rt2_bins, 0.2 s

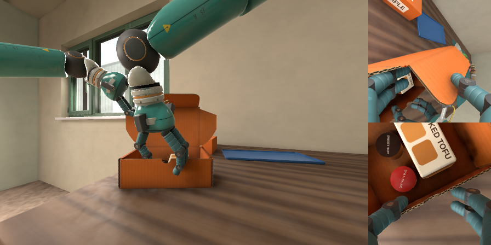R 476 50 64, 32 -13 -94, -39 -92 0, 60, tips 0 -39 145, 12 38 147, -12 38 146. L 592 121 223, 19 -86 -47, -27 -51 82, 58, tips 0 39 146, 12 -34 146, -12 -38 146. Base. Head 0 0. Camera 182 0 161, 100 0 0, 0 -100 0

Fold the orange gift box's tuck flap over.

0 128 128 128 128 128 128 134 128 128 128 128 128 128 128 128 128 124 127 122 131 107 130 136 128 128 128 128 126 129 128 128 128 128 128 128 128 128
